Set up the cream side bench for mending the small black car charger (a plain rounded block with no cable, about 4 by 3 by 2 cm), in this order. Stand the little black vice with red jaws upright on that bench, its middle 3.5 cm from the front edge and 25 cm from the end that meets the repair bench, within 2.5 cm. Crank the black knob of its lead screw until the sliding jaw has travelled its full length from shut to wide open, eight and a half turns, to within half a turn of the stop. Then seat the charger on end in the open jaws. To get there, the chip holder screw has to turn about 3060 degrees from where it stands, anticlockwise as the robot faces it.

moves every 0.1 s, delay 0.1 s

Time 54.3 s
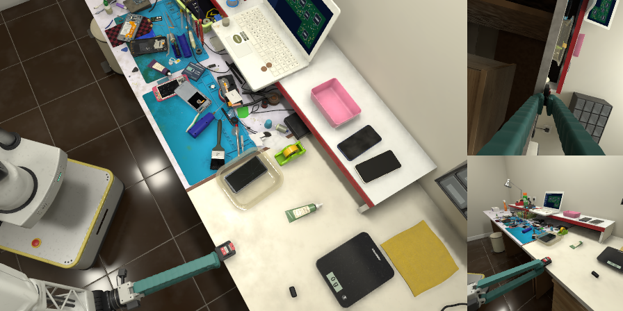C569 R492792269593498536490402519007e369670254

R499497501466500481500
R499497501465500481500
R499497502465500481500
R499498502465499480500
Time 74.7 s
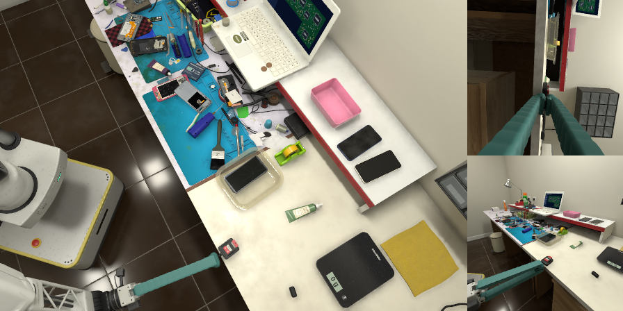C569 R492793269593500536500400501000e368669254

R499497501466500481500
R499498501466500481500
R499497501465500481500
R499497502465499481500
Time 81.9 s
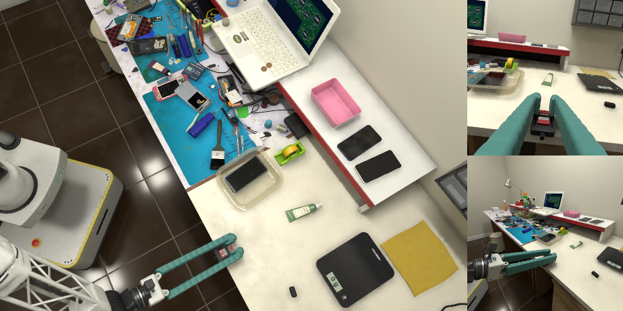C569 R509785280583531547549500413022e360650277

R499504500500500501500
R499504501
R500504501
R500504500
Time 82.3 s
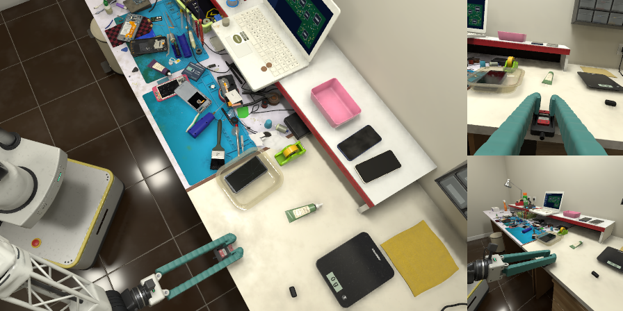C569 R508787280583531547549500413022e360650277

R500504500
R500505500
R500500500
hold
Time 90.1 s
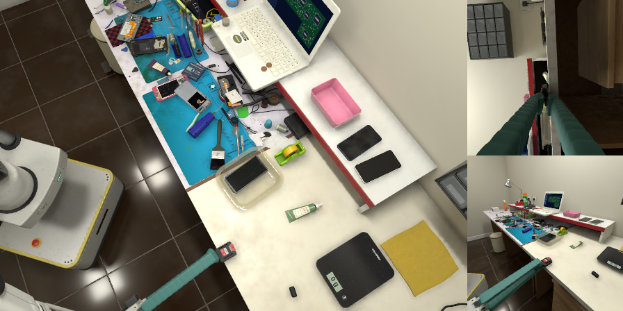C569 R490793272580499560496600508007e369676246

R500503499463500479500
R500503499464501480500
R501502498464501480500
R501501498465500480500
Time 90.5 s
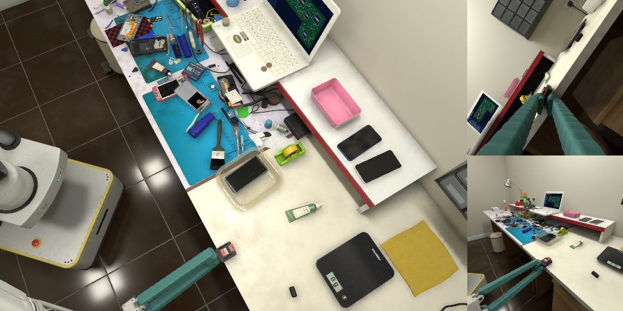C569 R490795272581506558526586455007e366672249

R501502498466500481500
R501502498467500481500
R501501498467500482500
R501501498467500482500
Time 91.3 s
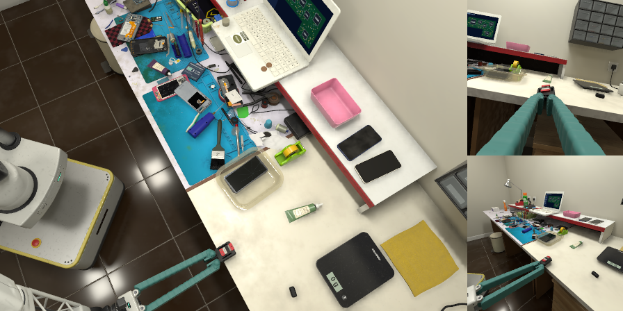C569 R491796270587512548549487414007e363665255

R501498498468500482500
R501498497468500481500
R501498498468500481500
R501498499468500481500
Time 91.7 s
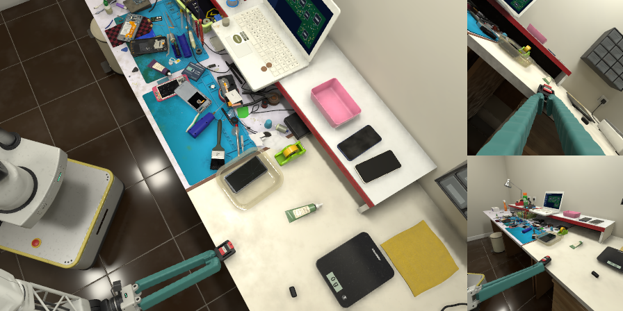C569 R491795269590510542538436433007e363664256

R501497498468500481500
R500497498468500481500
R500497499468500481500
R500497500468499481500
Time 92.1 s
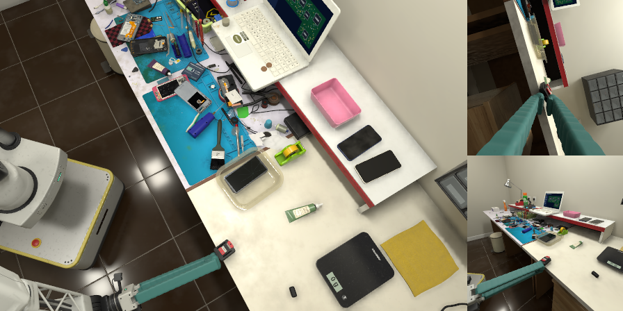C569 R492794268592504539516405473007e365667255

R500497500467499481500
R500497500467500480500
R499497501467500480500
R499497501467500480500
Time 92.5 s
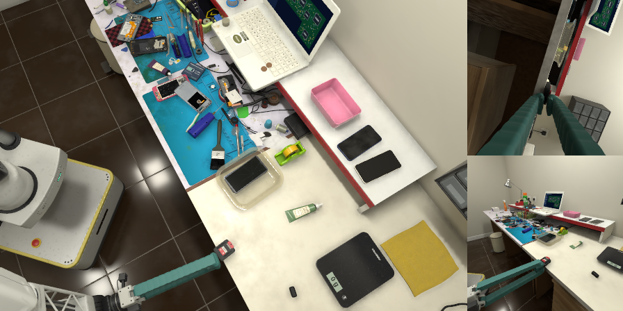C569 R492792268592498539488403523007e368671252

R499497501466500480500
R499498502465500480500
R498498503465499480500
R498498503464499479500
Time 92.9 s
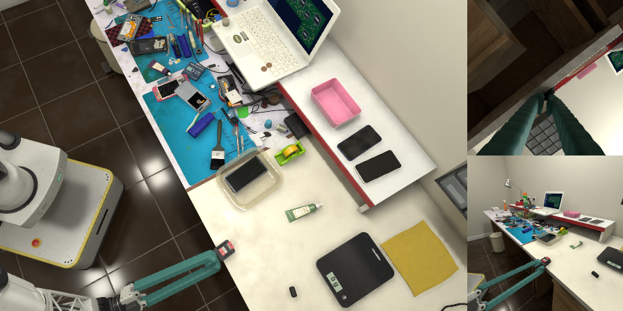C569 R491791269591491542463434566007e371676248

R499499502465500480500
R499500502469500482500
R499500503476500486500
R499501501487500492500
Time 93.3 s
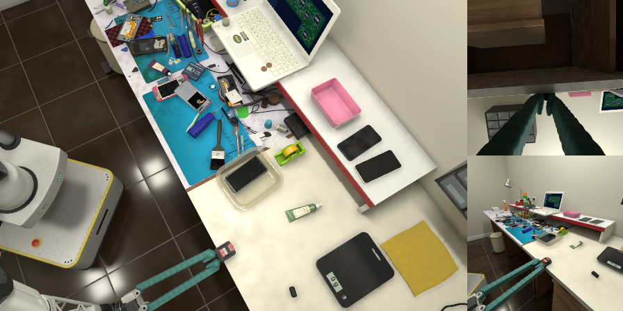C569 R491791270587488548451487586007e372680245

hold
R500501500
hold
hold
R500501500500500500511
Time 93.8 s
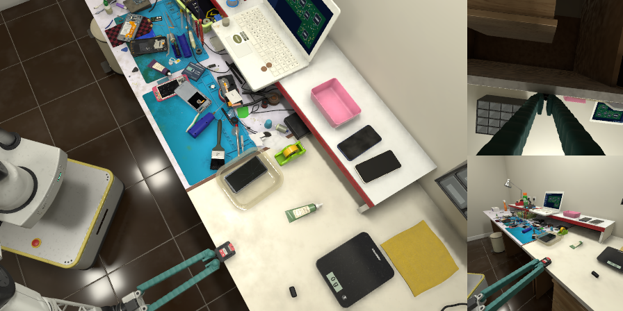C569 R490791270586488549451501587007e373681244

hold
hold
hold
hold
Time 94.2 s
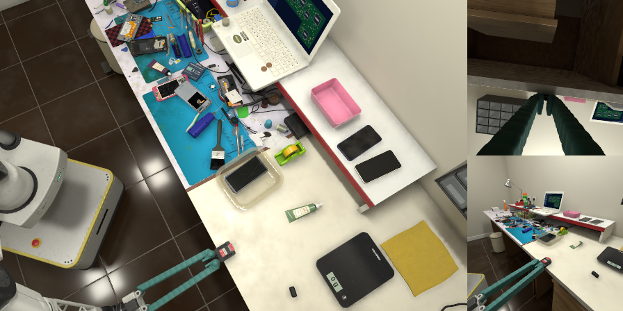C569 R490791270586487549451501587007e373682244

hold
R500499500502500502500
R499499499511500507500
R498500497521500512500
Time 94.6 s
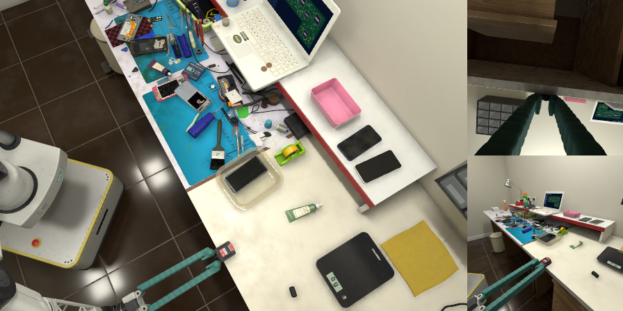C569 R490791270586488549451499587018e373681244

R499501496529500517500
R501501497534500519500
R501501498535500520500
R501502498535501520500
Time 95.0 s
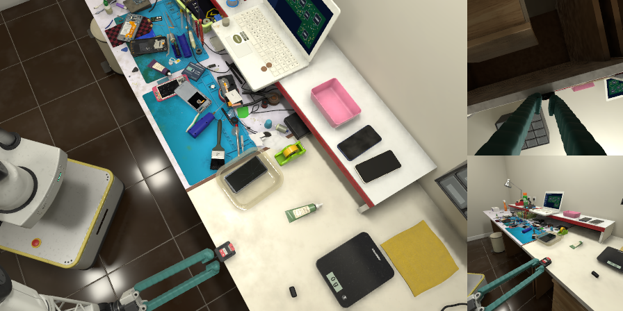C569 R490791269589489545456454577018e372679246

R501502499535500520500
R501503499534500520500
R500502498533500520500
R500502499533500520500
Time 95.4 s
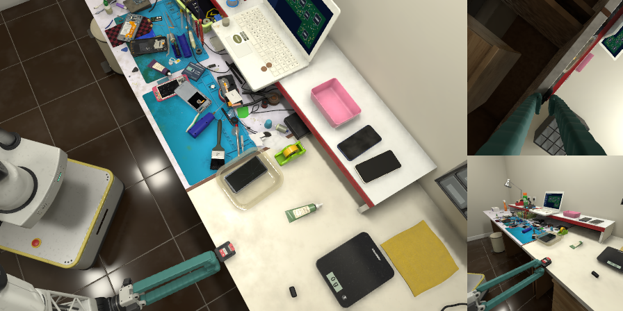C569 R491793268592494540476412540018e370675249

R501503500533500520500
R500503500533500519500
R500503500532500519500
R500503500532500519500
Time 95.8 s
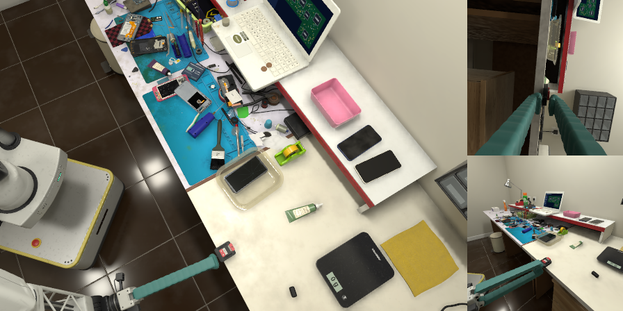C569 R491794268592500539504400492018e367670252

R499502502532500519500
R499503502532500519500
R499502502532500519500
R499502502532500520500
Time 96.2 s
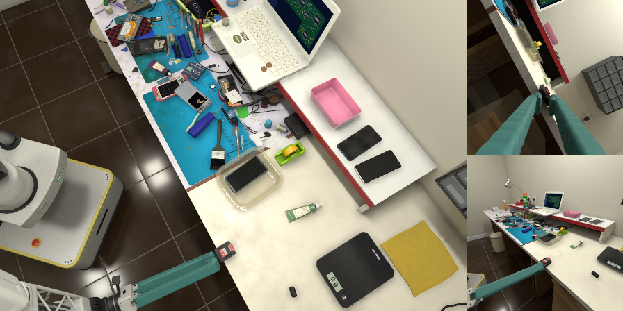C569 R490795268591506540529421446018e364667254

R499501502532500519500
R499501503532499519500
R498501503532499519500
R498500502532500519500
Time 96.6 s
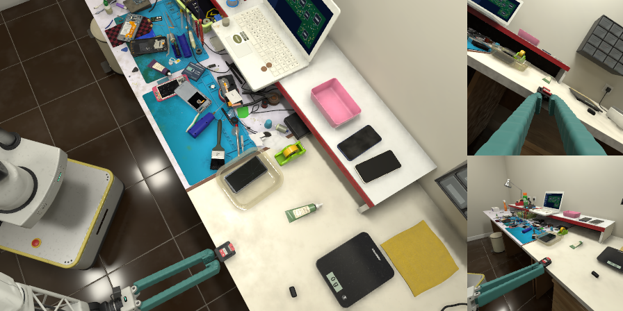C569 R490796269588511545546466418018e363665255

R499500502532500519500
R498500503532500518500
R498499502532500518500
R499498502533500519500
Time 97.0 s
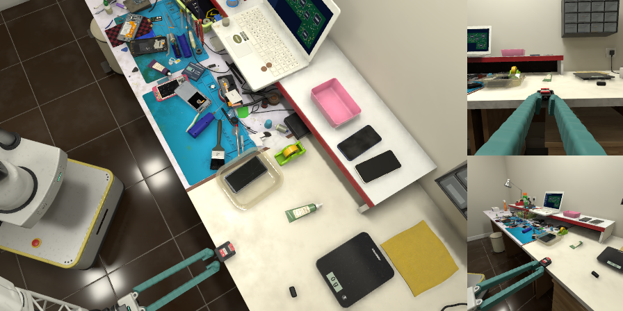C569 R489796270585512551548521415018e362666253

R499498502534500519500
R499498502534500519500
R499498502534500519500
R499497502535500519500
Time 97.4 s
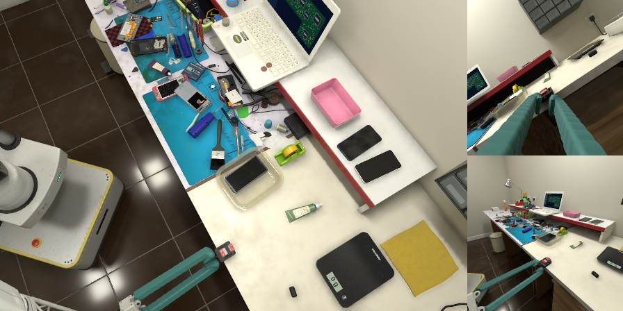C569 R489795271582509556534571439018e364669250

R499497502536500520500
R499497501537500520500
R500496500538500520500
R500496500538500521500
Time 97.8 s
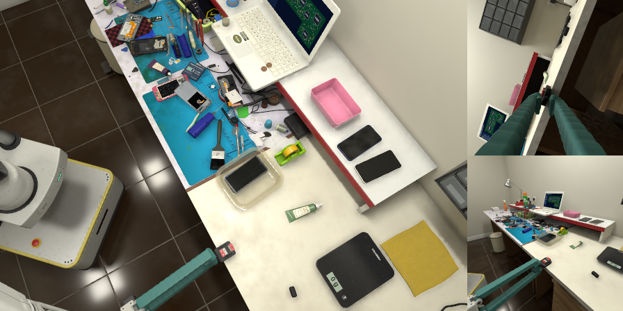C569 R488794272581503559507599486018e366674247

R501497500538500521500
R501497500537500520500
R501497500533500517500
R502497499527500514500
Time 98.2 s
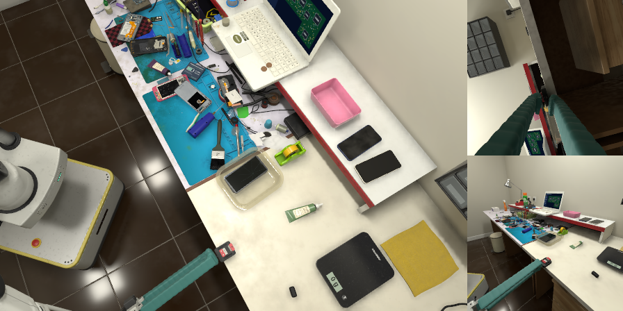C569 R489793271581495558476588541018e369678244

R503499501516500509500
R504500502
R504500502
R503500501
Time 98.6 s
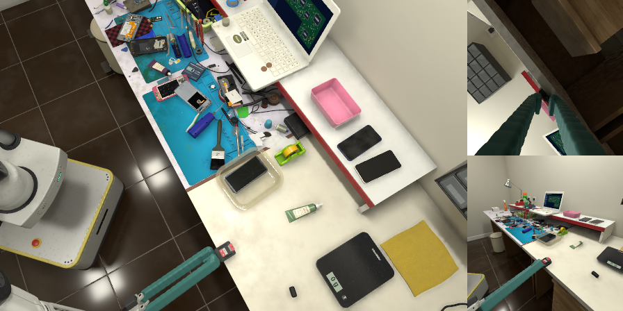C569 R490792272582492556465571561018e371680244

hold
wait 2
R500500501500500500482
hold
hold
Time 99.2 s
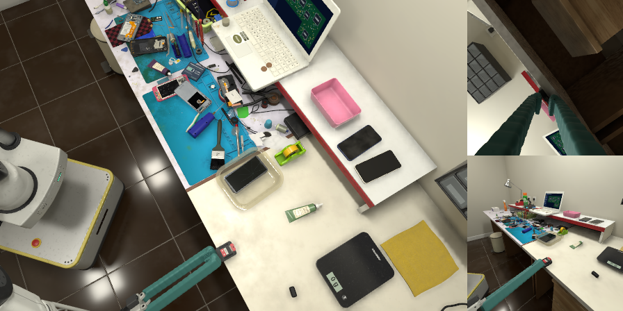C569 R491792272582492556465571561018e372680245

hold
hold
hold
hold
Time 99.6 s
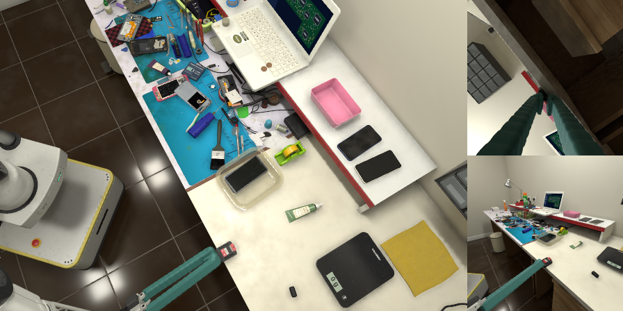C569 R491792272582492556465571561008e372680245

hold
R500500500496500497500
R499499500486500492500
R499500501476500486500
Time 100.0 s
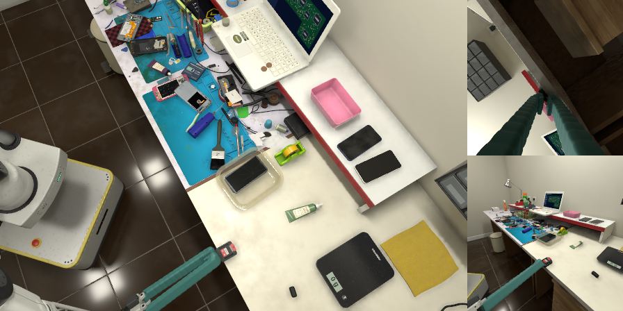C569 R491792272582492557468575557007e372680245

R499501501468500482500
R499502501464500480500
R499502501463500479500
R500503500462500479500
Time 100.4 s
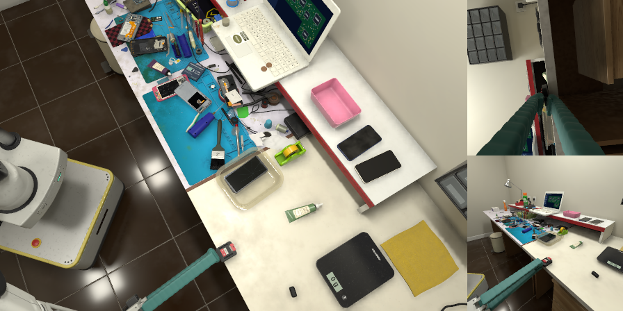C569 R490793273580498559492599514007e370677246

R500503499462500479500
R500503499463500479500
R500503499464500480500
R500502499465501480500
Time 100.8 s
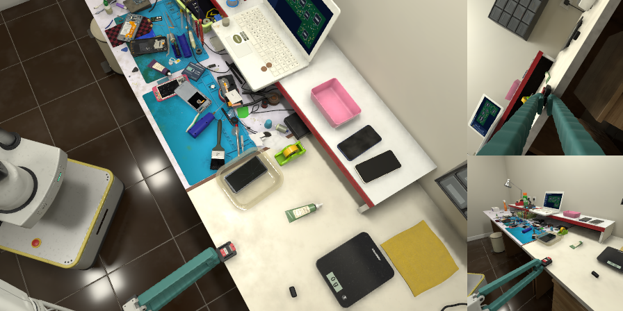C569 R490794272581505559524588460007e367673248

R500501498465501481500
R501502498466500481500
R501501498467500481500
R502502497467500482500
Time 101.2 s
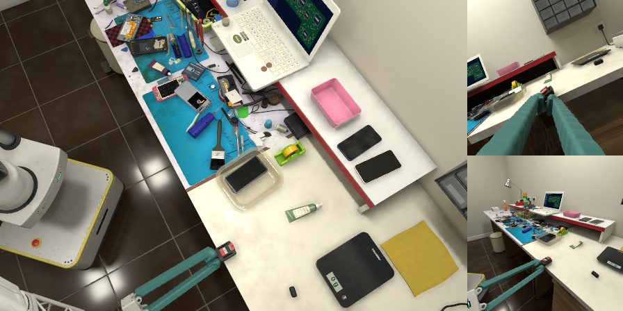C569 R490795271583510554544547424007e364668252

R502502497467500482500
R502502498467500482500
R501502498467501482500
R502500498467501482500
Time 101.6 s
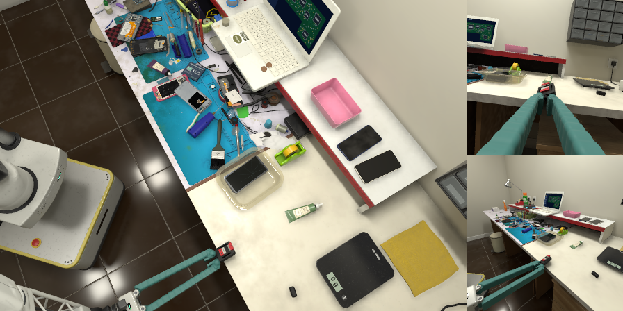C569 R491795270587511548549493413007e363665254

R502499499467500482500
R502498498468499481500
R501498498468500481500
R501498498468500481500
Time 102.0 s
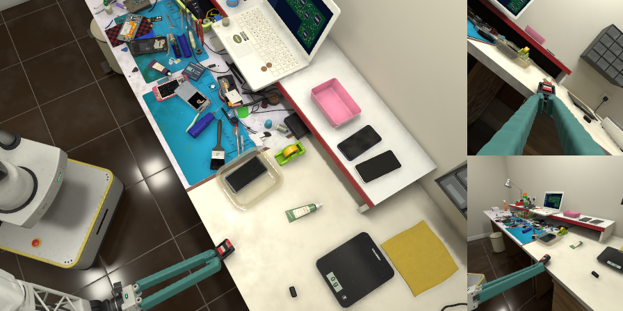C569 R492795269590510543540440431007e363664256

R500497498468500481500
R500497498468500481500
R500497499468500481500
R500498499468500481500
